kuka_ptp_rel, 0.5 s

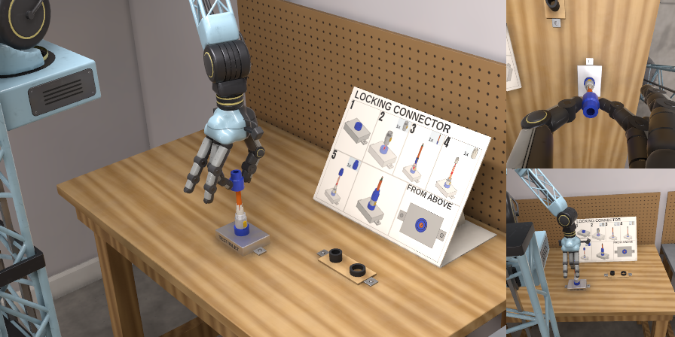R joints -17 64 -42 133 -79 -37 -104, 449 -169 172, -2 -1 -100, -100 9 2, 24, tips 0 -25 175, 30 95 176, 0 22 178, -30 108 170. Torso joints 851. Camera -577 -1513 1071, 55 69 -46, 75 -65 -8

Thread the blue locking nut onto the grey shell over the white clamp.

PTP_REL {A1 0.20, A2 5.00, A3 1.79, A4 -2.12, A5 5.86, A6 -0.86, A7 -7.91}
GRIP(9.3)
